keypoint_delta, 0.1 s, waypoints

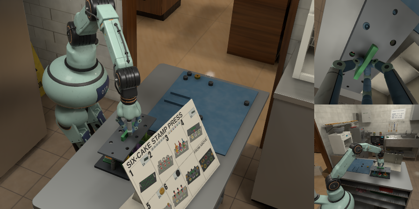R -87 1092 1251, 0 100 1, 89 0 -45, 4, tips 0 -16 145, 4 5 145, -6 6 143. Base. Camera 1211, 1 61 79, 100 -2 0

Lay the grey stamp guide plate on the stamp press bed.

R499505501478501512524501488t499531478i475474473m527482473 B500500500
